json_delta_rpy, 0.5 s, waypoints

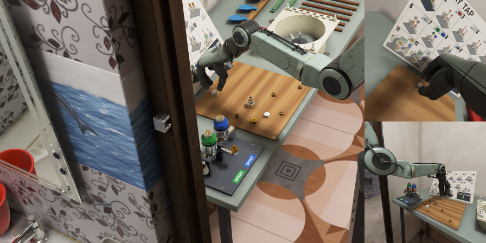R 444 542 44, 0 0 -100, 41 91 0, 23, tips 19 35 149, 31 77 150, 8 77 150, -13 48 80. Camera -1084 283 1347, 71 18 -68, 15 -98 -10

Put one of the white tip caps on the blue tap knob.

{"arm": {"position": {"x": -0.6, "y": 1.6, "z": -22.8}, "thumb": {"thumb_x": 0.1, "thumb_y": -0.3, "thumb_z": 0.1}, "middle": {"middle_x": 0.0, "middle_y": 0.4, "middle_z": 0.0}, "ring": {"ring_x": 0.0, "ring_y": 0.0, "ring_z": 0.1}}}
